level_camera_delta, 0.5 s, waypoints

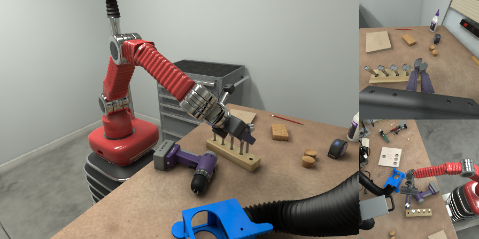R 216 392 607, 65 67 36, 49 -1 -87, 11. Camera 524, -2 45 89, 100 5 0

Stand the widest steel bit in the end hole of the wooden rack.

R510500505499496499489
